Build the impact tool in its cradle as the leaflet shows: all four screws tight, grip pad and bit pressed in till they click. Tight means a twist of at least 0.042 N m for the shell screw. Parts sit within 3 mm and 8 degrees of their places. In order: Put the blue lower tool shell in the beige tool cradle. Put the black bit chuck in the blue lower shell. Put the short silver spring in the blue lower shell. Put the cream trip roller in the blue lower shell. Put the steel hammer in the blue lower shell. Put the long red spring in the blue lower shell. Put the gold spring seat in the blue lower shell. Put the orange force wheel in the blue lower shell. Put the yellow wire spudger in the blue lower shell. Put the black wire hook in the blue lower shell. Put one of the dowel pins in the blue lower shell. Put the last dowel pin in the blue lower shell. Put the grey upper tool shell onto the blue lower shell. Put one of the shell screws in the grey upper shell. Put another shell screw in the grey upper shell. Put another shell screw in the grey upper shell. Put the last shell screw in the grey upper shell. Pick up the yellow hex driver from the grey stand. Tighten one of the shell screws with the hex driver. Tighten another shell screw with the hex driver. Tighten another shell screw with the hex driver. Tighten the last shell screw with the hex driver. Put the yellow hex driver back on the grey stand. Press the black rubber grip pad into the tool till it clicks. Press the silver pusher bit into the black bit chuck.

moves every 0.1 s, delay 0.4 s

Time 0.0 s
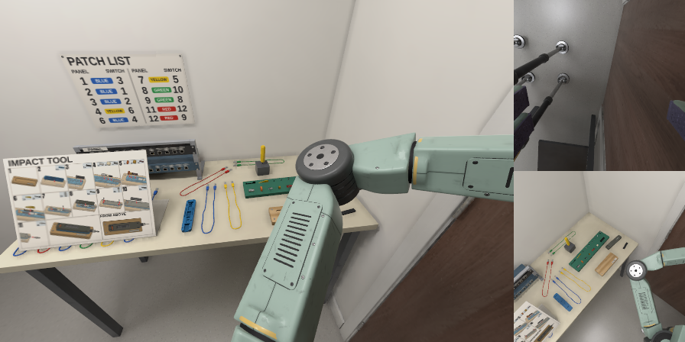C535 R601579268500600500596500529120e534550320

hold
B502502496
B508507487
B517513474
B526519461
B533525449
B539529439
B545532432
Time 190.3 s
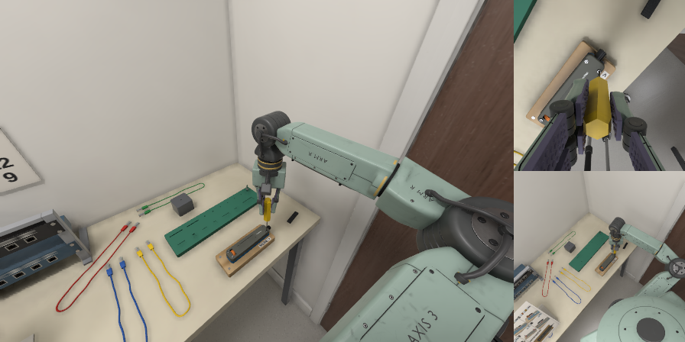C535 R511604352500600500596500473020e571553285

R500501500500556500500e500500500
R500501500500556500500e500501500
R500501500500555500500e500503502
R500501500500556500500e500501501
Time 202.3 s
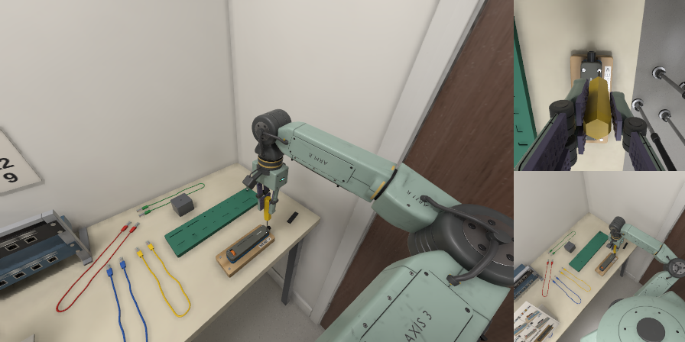C535 R511603352500600500582500442020e572560288

R500500500500466499500
R500499500500488500500e499493498
R500500500500498500500
R501500500
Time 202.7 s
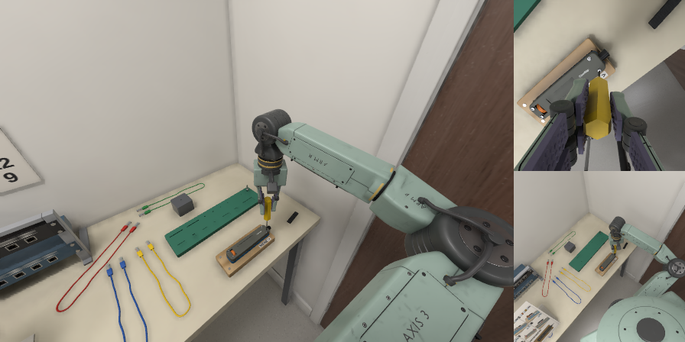C535 R510603352500600500599500511020e572561288

R500500500
R500501500500502500500
R500503500500505500500
R500504500500511500500
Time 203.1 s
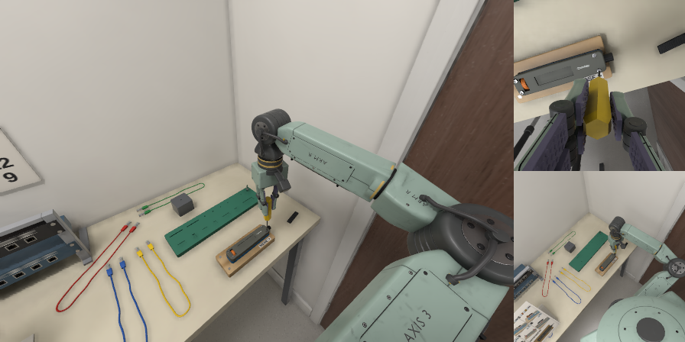C535 R511603352500600500592500540020e571559288

R500504500500519500500
R500503500500534500500
R500501500500547500500
R500501500500554500500
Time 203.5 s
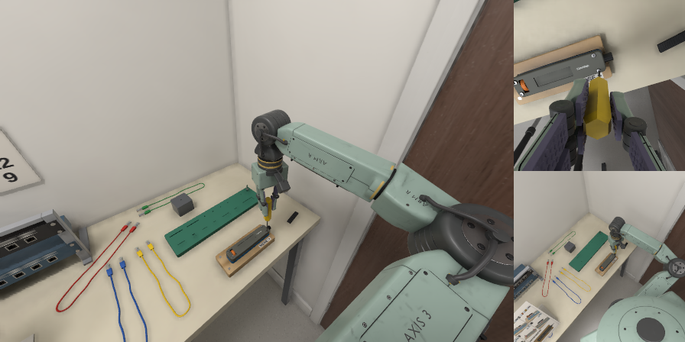C535 R511603352500600500593500537020e571559287

R500501500500556500500
R500501499500556500500e499492496
R500501500500557500500
R500501500500556500500e501502500
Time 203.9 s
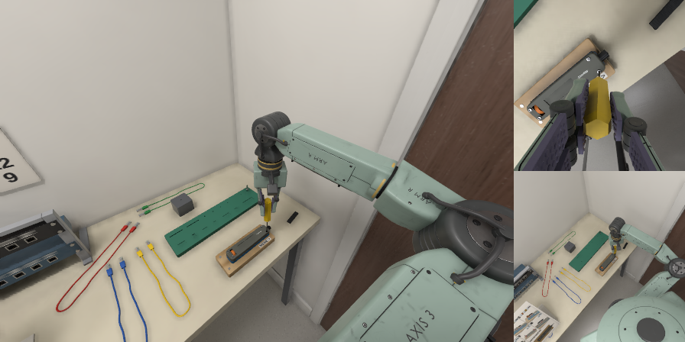C535 R511604352500600500600500492020e571555286

R500501500500555500500e500502501
R500501500500555500500e501506502
R500501500500557500500e500500500
R500501500500556500500e500501501
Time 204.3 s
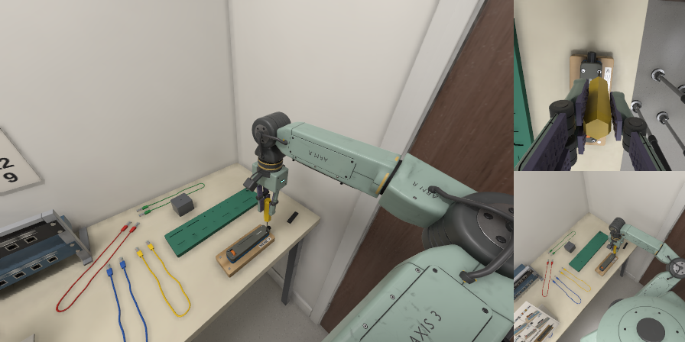C535 R511604352500600500562500422020e570550284

R500501500500555500500e500499500
R500501500500555500500e500502501
R500501500500556500500e500501501
R499501500500555499500e499497500
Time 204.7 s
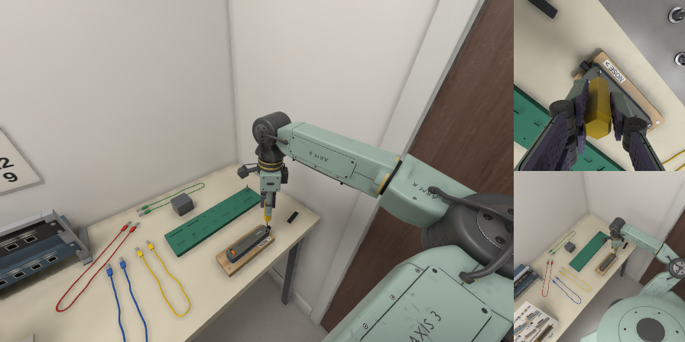C535 R511604352500600500476500403020e570551284

R500501500500556500500e499500501
R500501500500556500500e500501500
R500501500500556500500e501503501
R500501500500557500500
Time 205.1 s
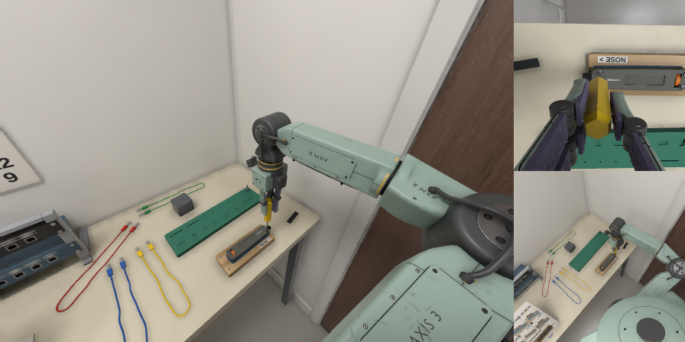C535 R511604352500600500414500450020e570551284

R500501501500556500500e500501501
R500501501500555500500e500501501
R500501501500555500500e500505503
R500501500500556500500e500499499
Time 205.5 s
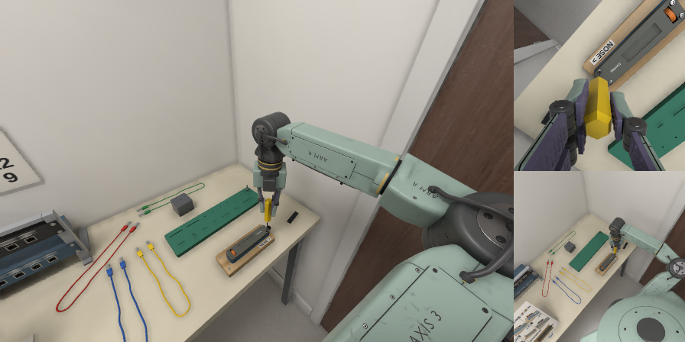C535 R510604352500600500404500529020e570550284

R500501500500555500500e500500499
R500501500500555500500e500499499
R500501500500551500500
R500501500500534500500
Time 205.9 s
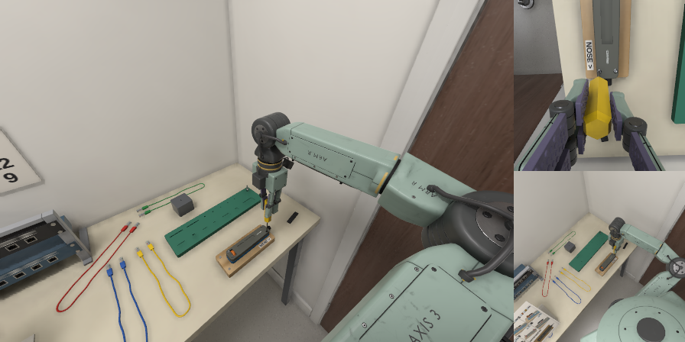C535 R511604352500600500446500584020e570551285

hold
hold
R500501501500500500500
hold
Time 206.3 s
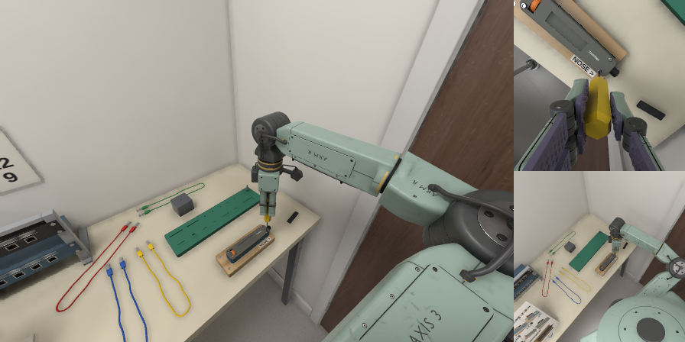C535 R511604352500600500529500596020e569548283

hold
R500497500500498500500
R500493500500497500500
R500494500500495500500
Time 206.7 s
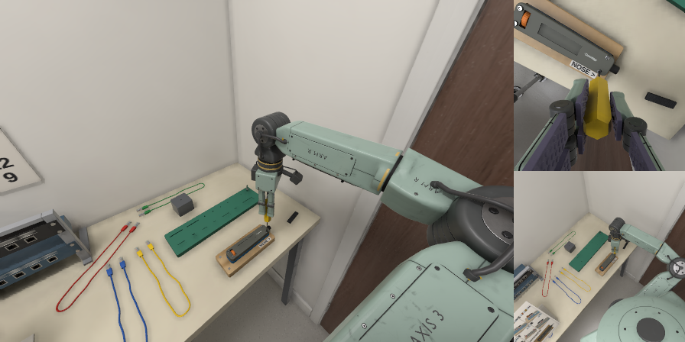C535 R511604352500600500533500594020e569548283

R500497500500491500500
R500500500500473500500e504513505
R500500500500454500500
R500500500500446500500
